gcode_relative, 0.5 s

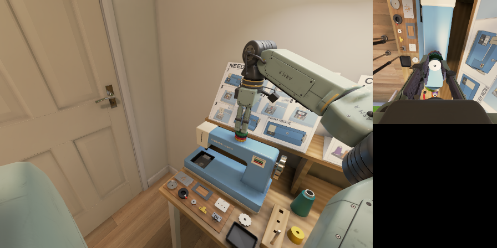R 726 219 306, 0 0 -100, 100 6 0, 26. Base. Camera 224 60 590, 65 57 -50, 66 -75 0

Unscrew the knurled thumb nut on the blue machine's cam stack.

G91 G1 X-0.1 Y-0.7 Z0.1 A0.0 B0.0 C62.0 S0.3
